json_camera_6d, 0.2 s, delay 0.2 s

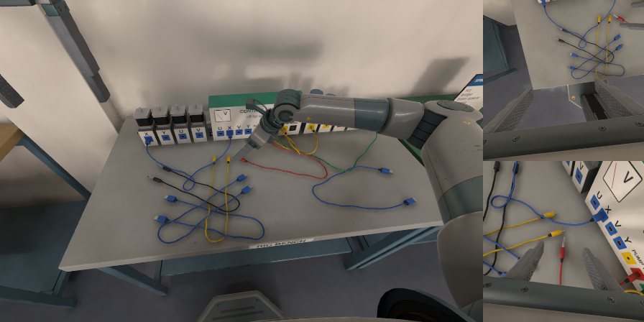R 8 -44 727, -45 40 80, 45 -67 58, 80. L -302 -108 316, 0 66 75, 99 -9 8, 128. Base. Camera 591, 0 -66 -75
{"right": {"position": [0.008, -0.044, 0.727], "rotation": [-0.772, -0.624, -0.121, 0.453, -0.674, 0.583], "gripper": 0.080}, "left": {"position": [-0.302, -0.108, 0.316], "rotation": [-0.117, -0.748, 0.653, 0.993, -0.089, 0.076], "gripper": 0.128}, "base": [0.000, 0.000, 0.000]}

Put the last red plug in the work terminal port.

{"right": {"position": [0.009, -0.036, 0.738], "rotation": [-0.778, -0.615, -0.129, 0.437, -0.677, 0.592], "gripper": 0.040}, "left": {"position": [-0.302, -0.108, 0.316], "rotation": [-0.117, -0.748, 0.653, 0.993, -0.089, 0.076], "gripper": 0.128}, "base": [0.000, 0.000, 0.000]}
